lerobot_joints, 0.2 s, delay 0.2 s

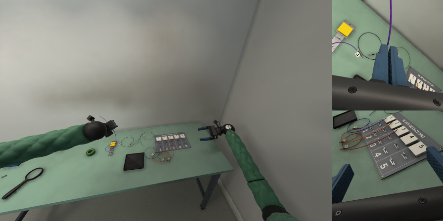R joints 15 32 5 90 -82 84 -70, 772 -399 127, 28 90 -34, 96 -30 0, 110. L joints 75 60 -85 130 -155 73 108, 747 239 299, 81 0 -59, 28 -88 38, 2. Torso joints 825. Base. Camera 151 -15 758, 85 -14 -52, -16 -99 0
{"right_j1.pos": 14.6, "right_j2.pos": 31.8, "right_j3.pos": 4.6, "right_j4.pos": 89.6, "right_j5.pos": -82.2, "right_j6.pos": 83.9, "right_j7.pos": -70.2, "right_grip.pos": 100, "left_j1.pos": 74.8, "left_j2.pos": 60.3, "left_j3.pos": -85.5, "left_j4.pos": 130.0, "left_j5.pos": -154.6, "left_j6.pos": 72.5, "left_j7.pos": 107.5, "left_grip.pos": 2, "t1.pos": 825.1, "forward.pos": 0.0, "left.pos": 0.0, "turn_left.pos": 0.0}

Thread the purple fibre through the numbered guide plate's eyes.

{"right_j1.pos": 14.6, "right_j2.pos": 31.8, "right_j3.pos": 4.7, "right_j4.pos": 89.7, "right_j5.pos": -82.2, "right_j6.pos": 83.9, "right_j7.pos": -70.1, "right_grip.pos": 100, "left_j1.pos": 76.5, "left_j2.pos": 50.4, "left_j3.pos": -87.6, "left_j4.pos": 130.5, "left_j5.pos": -154.7, "left_j6.pos": 73.2, "left_j7.pos": 101.0, "left_grip.pos": 4, "t1.pos": 824.9, "forward.pos": 0.0, "left.pos": 0.0, "turn_left.pos": 0.0}
